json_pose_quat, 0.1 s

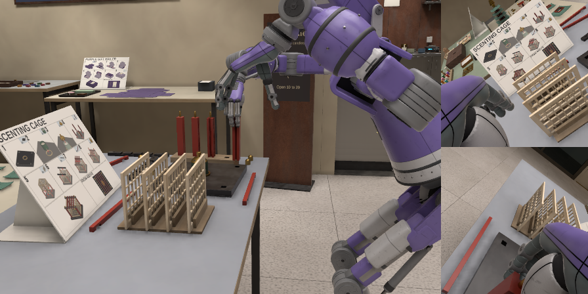R 485 -55 183, 1 -1 -100, 5 100 -1, 20, tips 15 28 125, 24 63 126, 6 64 125, -10 42 58. L 368 440 326, 0 0 -100, -100 0 0, 96, tips 15 12 123, 21 -106 124, 4 -106 125, -13 -107 122. Base. Camera 222 1402 481, 21 -95 -25, -98 -21 -2
{"right": {"position": [0.485, -0.055, 0.183], "rotation": [0.003, 0.027, 1.000, -0.003], "gripper": 0.020, "thumb": [0.015, 0.028, 0.125], "index": [0.024, 0.063, 0.126], "middle": [0.006, 0.064, 0.125], "ring": [-0.010, 0.042, 0.058]}, "left": {"position": [0.368, 0.440, 0.326], "rotation": [0.000, -0.707, 0.707, 0.000], "gripper": 0.096, "thumb": [0.015, 0.012, 0.123], "index": [0.021, -0.106, 0.124], "middle": [0.004, -0.106, 0.125], "ring": [-0.013, -0.107, 0.122]}, "base": [0.000, 0.000, 0.000]}

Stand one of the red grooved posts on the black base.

{"right": {"position": [0.485, -0.055, 0.182], "rotation": [0.003, 0.027, 1.000, -0.002], "gripper": 0.006, "thumb": [0.015, 0.035, 0.123], "index": [0.023, 0.058, 0.125], "middle": [0.007, 0.062, 0.124]}, "left": {"position": [0.368, 0.440, 0.325]}, "base": [0.000, 0.000, -0.001]}
